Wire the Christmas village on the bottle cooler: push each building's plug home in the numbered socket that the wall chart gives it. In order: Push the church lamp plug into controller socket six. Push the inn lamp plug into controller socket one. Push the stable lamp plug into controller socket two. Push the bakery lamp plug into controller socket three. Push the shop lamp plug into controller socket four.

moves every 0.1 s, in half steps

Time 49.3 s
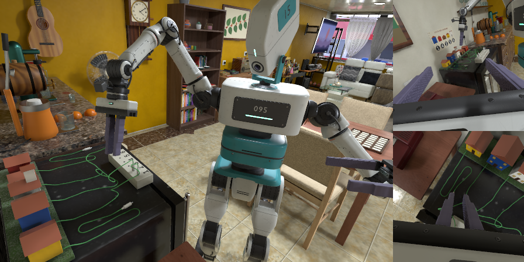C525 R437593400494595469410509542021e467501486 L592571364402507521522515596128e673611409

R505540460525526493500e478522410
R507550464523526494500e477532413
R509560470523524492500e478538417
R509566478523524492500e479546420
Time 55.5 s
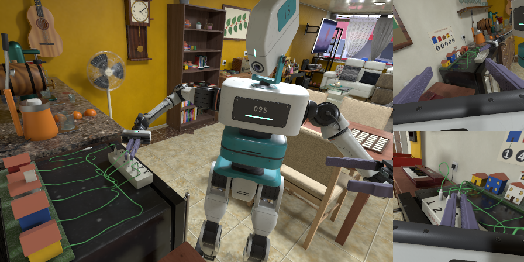C525 R436623443502513401400500498011e484580556 L592571364402507521522515596128e673611409

R501514502500498500500e492502496
Re496496499
hold
hold
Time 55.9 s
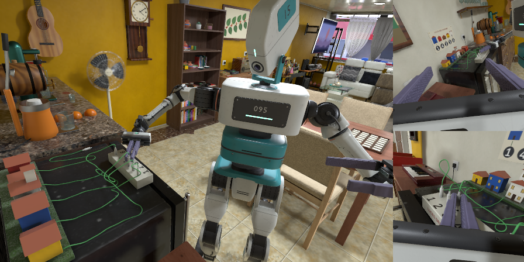C525 R436624444503513401400500497011e483580555 L592571364402507521522515596128e673611409

R496500499
R494504500e491492499
R496506499e489492498
R500508500e493494498
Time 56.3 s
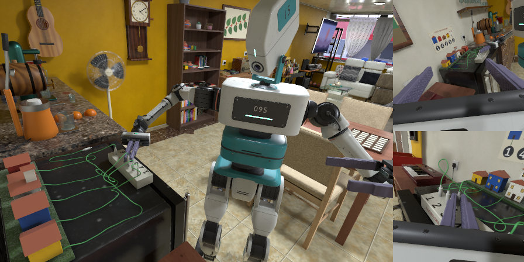C525 R435625444503513401400500497011e482579555 L592571364402507521522515596128e673611409

R500508500e493494498
R500510500e490494497
R500512500e490496497
R500514500e490496497
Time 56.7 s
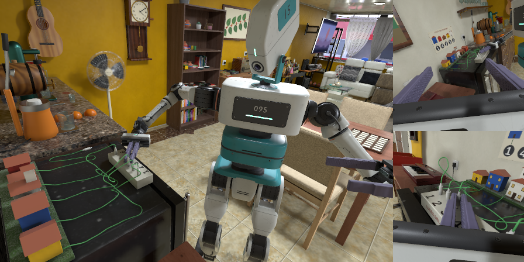C525 R435627444503513401400499497011e480578554 L592571364402507521522515596128e673611409

R500518500e490496497
R500520500e488494496
R500522500e488494496
R500522500e490494497
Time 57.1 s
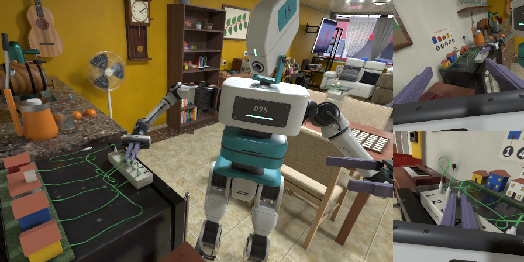C525 R435628444503511401400499497011e478578553 L592571364402507521522515596128e673611409

R500518500e492498496
R500514500e493492498
R500508500e493490498
R500504500e494484500
